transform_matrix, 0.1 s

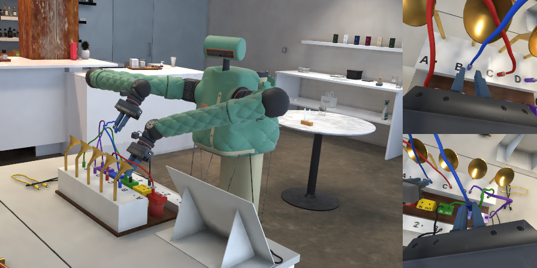R 748 34 313, 60 3 -80, 39 -88 27, 12. L 825 232 182, 64 -1 -77, 0 -100 1, 23. Base. Camera 1753 1642 780, -66 -71 -25, -74 67 6
right matrix: 0.698 0.388 0.602 0.748 0.470 -0.882 0.025 0.034 0.541 0.265 -0.798 0.313; gripper: 0.012
left matrix: 0.770 -0.001 0.638 0.825 0.004 -1.000 -0.007 0.232 0.638 0.008 -0.770 0.182; gripper: 0.023
base: 0.000 0.000 0.000

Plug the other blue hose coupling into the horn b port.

right matrix: 0.705 0.318 0.634 0.728 0.364 -0.929 0.061 0.024 0.609 0.188 -0.771 0.271; gripper: 0.000
left matrix: 0.771 -0.001 0.636 0.794 0.004 -1.000 -0.007 0.231 0.636 0.008 -0.771 0.208
